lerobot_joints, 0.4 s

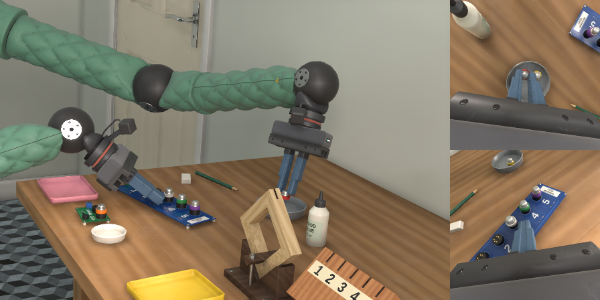R joints 58 2 -64 86 -145 57 22, 843 351 21, 52 63 -58, 77 -63 0, 0. L joints 69 40 -40 51 -106 99 -68, 999 545 60, 11 -34 -93, -95 -32 1, 12. Torso joints 510. Camera 1937 -394 523, -74 61 -29, 62 78 7
{"right_j1.pos": 58.1, "right_j2.pos": 1.6, "right_j3.pos": -63.5, "right_j4.pos": 85.8, "right_j5.pos": -145.1, "right_j6.pos": 57.3, "right_j7.pos": 21.9, "right_grip.pos": 0, "left_j1.pos": 68.9, "left_j2.pos": 39.9, "left_j3.pos": -39.5, "left_j4.pos": 50.9, "left_j5.pos": -106.3, "left_j6.pos": 98.6, "left_j7.pos": -68.3, "left_grip.pos": 11, "t1.pos": 510.4}

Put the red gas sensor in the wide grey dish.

{"right_j1.pos": 58.0, "right_j2.pos": 1.4, "right_j3.pos": -64.0, "right_j4.pos": 84.9, "right_j5.pos": -144.6, "right_j6.pos": 57.8, "right_j7.pos": 21.7, "right_grip.pos": 0, "left_j1.pos": 67.7, "left_j2.pos": 39.7, "left_j3.pos": -40.0, "left_j4.pos": 50.0, "left_j5.pos": -106.6, "left_j6.pos": 96.5, "left_j7.pos": -69.5, "left_grip.pos": 0, "t1.pos": 509.5}
